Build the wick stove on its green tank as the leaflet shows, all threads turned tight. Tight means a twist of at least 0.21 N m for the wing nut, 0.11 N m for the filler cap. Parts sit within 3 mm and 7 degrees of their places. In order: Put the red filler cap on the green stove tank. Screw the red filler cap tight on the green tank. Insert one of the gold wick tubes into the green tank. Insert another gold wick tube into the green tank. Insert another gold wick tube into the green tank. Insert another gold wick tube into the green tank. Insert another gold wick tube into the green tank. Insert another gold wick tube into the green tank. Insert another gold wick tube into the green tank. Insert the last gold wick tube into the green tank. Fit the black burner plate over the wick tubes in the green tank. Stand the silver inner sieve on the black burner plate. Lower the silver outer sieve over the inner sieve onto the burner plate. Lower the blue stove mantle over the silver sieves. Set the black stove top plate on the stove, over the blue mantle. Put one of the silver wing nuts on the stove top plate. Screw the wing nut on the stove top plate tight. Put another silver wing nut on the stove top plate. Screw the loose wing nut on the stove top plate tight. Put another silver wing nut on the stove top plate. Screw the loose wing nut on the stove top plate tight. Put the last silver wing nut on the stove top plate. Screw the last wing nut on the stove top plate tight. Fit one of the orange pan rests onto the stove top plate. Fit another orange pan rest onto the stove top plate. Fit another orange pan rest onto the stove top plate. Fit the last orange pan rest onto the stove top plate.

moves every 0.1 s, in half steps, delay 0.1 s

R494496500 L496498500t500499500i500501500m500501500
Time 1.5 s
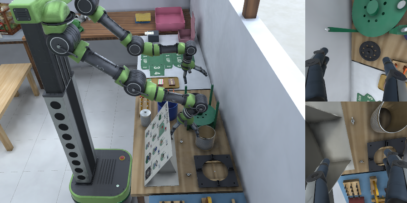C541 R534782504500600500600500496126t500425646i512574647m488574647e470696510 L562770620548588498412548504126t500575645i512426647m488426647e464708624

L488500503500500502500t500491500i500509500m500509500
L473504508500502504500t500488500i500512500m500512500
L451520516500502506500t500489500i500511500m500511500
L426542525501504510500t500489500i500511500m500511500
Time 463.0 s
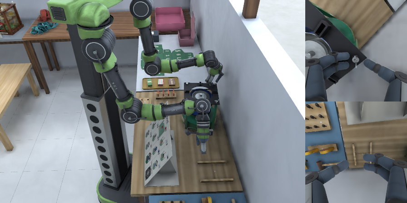C541 R550768466500600500499500600030t500476629i512523631m488523631e465725492 L591771604501600500581500559031t500526629i512478630m488477630e491727597

L498480499
hold
hold
hold
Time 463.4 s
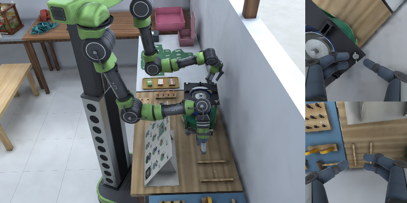C541 R550768466500600500499500600030t500476629i512523631m488523631e465725492 L591768604500600500581500559030t500524630i512477630m488477631e491727597

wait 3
L498506501501506502500t500501500i500499500m500499500
L498514501501510502500t500496500i500504500m500505500
L498524501t500495500i500505500
L498530501498506501500t500495500m500505500
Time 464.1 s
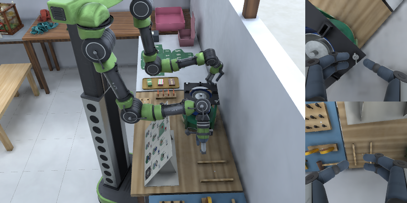C541 R550768465500600500499500600030t500476629i512523631m488523631e465725492 L591770604500600500583500555025t500521630i512480630m488479631e491727597

L496524499t500495500i500505500m500506500
Lt500495500i500505500m500505500
Lt500495500i500505500m500506500
L498500501t500495500i500505500m500506500
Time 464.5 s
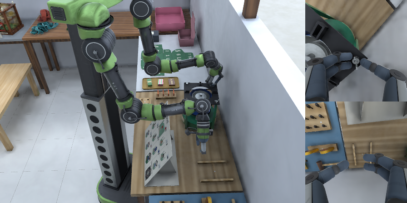C541 R550768466500600500499500600030t500476629i512523631m488523631e465725492 L591774604499600499584501554013t500516630i512485630m488485631e490728597

Lt500495500i500505500m500506500
Lt500500499i500505500m500506499
Lt500501500i500499500m500506500
Lt500496497i500503498m500503498
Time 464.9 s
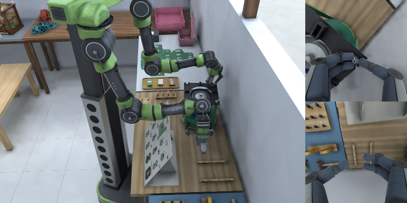C541 R550768465500600500499500600030t500476629i512523631m488523631e465725492 L591774604499600499584501554008t500514630i512488631m488490631e490727597

L498500501502510499500t500488494i500507496m500506496
L498500501502518499500t500483490i500511494m500509493
L498498501500516500500t500488492i500509495m500507495
Lt500490494i500511494m500507496
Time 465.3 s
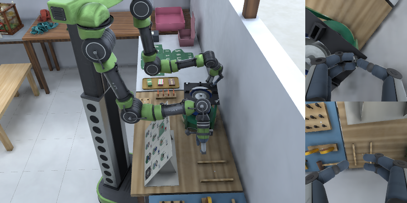C541 R550768465500600500499500600030t500476629i512523631m488523631e465725492 L591773603500600500587500549001t500509627i512488631m488493629e490728597

Lt500492496i500512493
Li500513492
Lt500491495i500514492m500507496
Lt500490495
Li500515491m500508496
hold
Lt500489494i500516490m500509495
L496502501500498500500t500491495i500512493m500507496
L496502501500486500500t500497499i500504498m500502499
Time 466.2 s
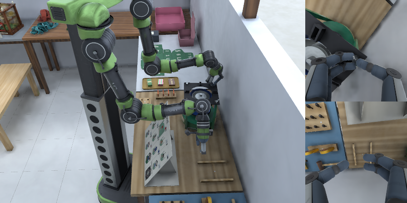C541 R550768465500600500499500600030t500476629i512523631m488523631e465725492 L591773603500600500588500548001t500509627i512488631m488494630e490728597

L496502501500474500500t500501500i500499500m500499500
L496502501500476500500t500502500i500498500m500498500
L497502503501484502500t500504500i500496500m500496500
Lt500505500i500495500m500495500
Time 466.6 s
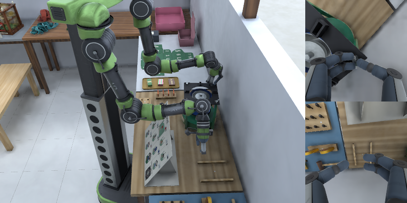C541 R550768465500600500499500600030t500476629i512523631m488523631e465725492 L591773603500600500581500558004t500510627i512486631m488492629e491727597

L496498501t500514502i500490500m500486500
L496488499t500515502i500492500m500483501
L496474499t500509502m500485501
L498468499m500494501
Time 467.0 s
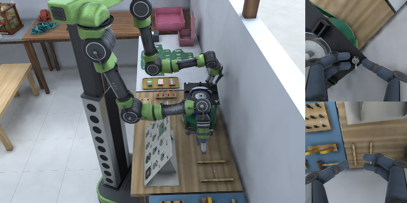C541 R550768466500600500499500600030t500476629i512523631m488523631e465725492 L591772604499600500581501559030t500525629i512478631m488477630e491727597

L498470499m500500501
hold
L498490501i500500499
hold
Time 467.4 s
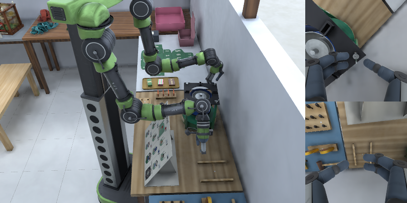C541 R550768465500600500499500600030t500476629i512523631m488523631e465725492 L591768604499600500581501559031t500524629i512477631m488477631e492727597

hold
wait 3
L496506499499508498500t500501500i500499500m500499499
L496512499499512498500t500496500i500504500m500505499
L496524499499512498500i500505500m500505500
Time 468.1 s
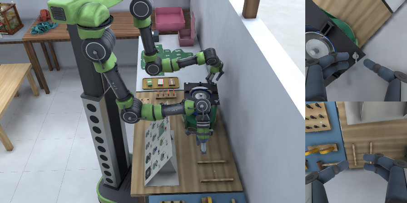C541 R550768465500600500499500600030t500476629i512523631m488523631e465725492 L591768604500600500581500558030t500524629i512477630m488477631e491727597

L498532501t500495500
L498526501t500495500i500505500m500505500
L498514501t500495500i500505500m500505500
Lt500495500i500505500m500505500
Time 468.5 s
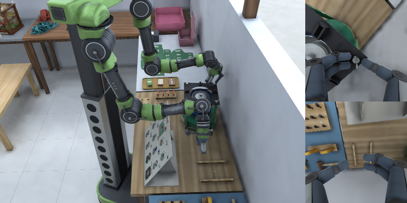C541 R550768466500600500499500600030t500476629i512523631m488523631e465725492 L591773604500600500584500554021t500520629i512482630m488482631e490728597

Lt500495500i500505500m500505500
Lt500495500i500505500m500505500
Lt500498500i500505500m500505500
Lt500501500i500499500m500505500
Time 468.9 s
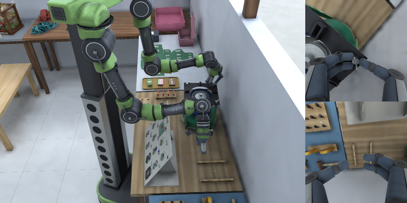C541 R550768465500600500499500600030t500476629i512523631m488523631e465725492 L591774604500600500584500554009t500514630i512487631m488488631e490728597

Li500499500m500505500
L498500499500510500500t500493496i500505497m500504497
L498500501500518500500t500487492i500510495m500507495
L498500501500516500500t500486492i500510495m500507495
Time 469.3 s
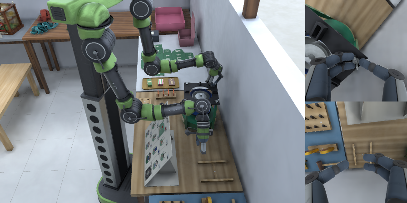C541 R550768465500600500499500600030t500476629i512523631m488523631e465725492 L591774603500600500587500550005t500513628i512488630m488492630e489728597

hold
Lt500492496i500512493
Li500513493m500506497
Lt500491495i500514492
Lt500490495m500507497
Li500515491m500507496
hold
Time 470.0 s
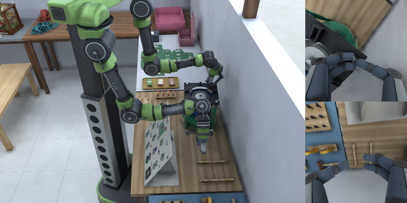C541 R550768465500600500499500600030t500476629i512523631m488523631e465725492 L591773603501600500588500547001t500510626i512488631m488494629e489728597

Lt500488494m500508496
L496502501500498500500t500491496i500512493m500506497
L496502501500486500500t500497499i500504498m500502499
L494502502501474502500t500501500i500499500m500499500
L494502502501474502500t500503500i500498500m500498500
Lt500504500i500496500m500496500
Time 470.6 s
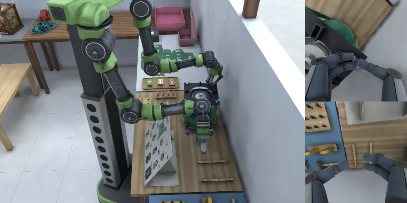C541 R550768465500600500499500600030t500476629i512523631m488523631e465725492 L591773603501600500585499553002t500510627i512488631m488494629e490728597

Lt500505500i500495500m500495500
L496500501t500514502i500490500m500486501
L496488501t500516503m500483502
L498476501t500512502m500487501
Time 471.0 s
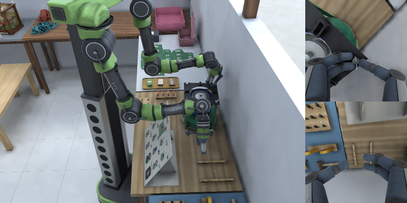C541 R550768466500600500499500600030t500476629i512523631m488523631e465725492 L590774604500600500581500559019t500519627i512481631m488485629e490728597

L500468500t500503502m500494501
L499470498t500498500m500499500
L498480499t500497500
Lt500498500m500501500
